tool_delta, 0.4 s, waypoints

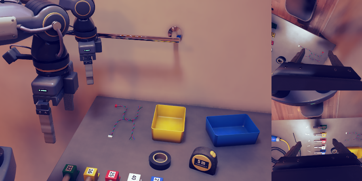R -165 397 558, 0 100 0, 14 0 99, 110. L -149 455 895, 0 100 3, -18 -3 98, 81. Camera 629, 0 50 87, 100 0 0

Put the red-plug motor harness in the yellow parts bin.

R500500500500500500500 L469496520496498455485
